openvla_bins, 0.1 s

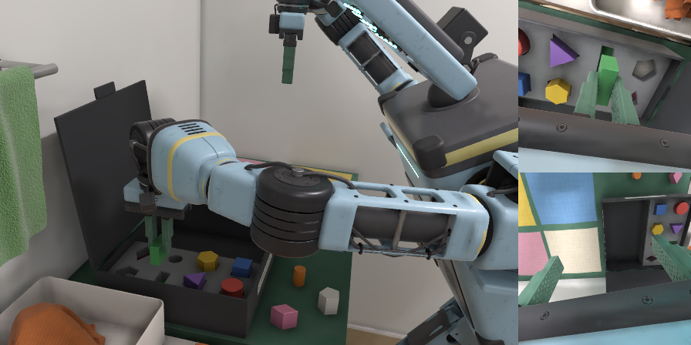R 60 -214 964, -6 92 40, -6 40 -92, 110. L -188 135 860, -6 92 40, -97 -14 17, 17. Base. Camera 629, 6 -91 -40

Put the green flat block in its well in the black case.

128 128 128 128 128 128 255 128 130 129 128 128 128 22 128 128 128
